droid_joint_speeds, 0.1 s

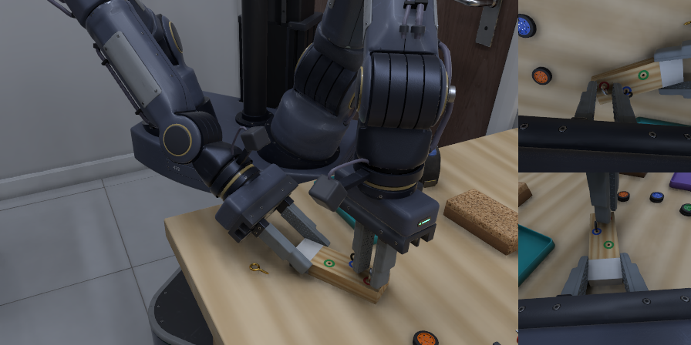R joints -30 61 18 95 111 12 22, 406 297 18, 13 86 -50, 99 -14 1, 39. L joints -6 20 -32 98 -9 57 130, 426 380 40, 0 0 -100, -53 -85 0, 20. Torso joints 380. Camera 867 448 432, -77 -37 -52, -44 90 0

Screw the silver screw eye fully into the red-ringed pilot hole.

[-0.01, 0.00, -0.01, 0.00, 0.01, 0.01, -0.01, 1.00, -0.25, 0.04, -0.34, 0.04, 0.19, -0.07, 1.97, 0.89, 0.002]
